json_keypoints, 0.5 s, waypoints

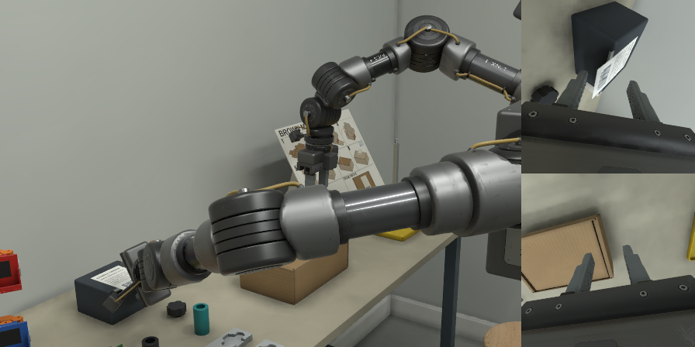R 612 -85 162, 7 0 -100, -3 -100 0, 44. L 752 380 91, 80 -39 -46, 50 1 87, 60. Base. Camera -123 1111 607, 58 -77 -27, -80 -60 -3
{"right": {"points": [604.5, -84.7, 281.9, 613.2, -53.0, 162.2, 611.5, -116.7, 162.1]}, "left": {"points": [655.7, 426.5, 146.1, 771.7, 380.5, 126.0, 731.9, 379.7, 56.7]}, "base": [0.0, 0.0, 0.000]}

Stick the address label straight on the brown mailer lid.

{"right": {"points": [604.6, -84.5, 281.8, 613.3, -52.8, 162.1, 611.5, -116.5, 162.1]}, "left": {"points": [655.9, 426.9, 146.3, 759.6, 380.6, 104.7, 744.5, 380.3, 78.4]}, "base": [-0.1, 0.0, 0.000]}
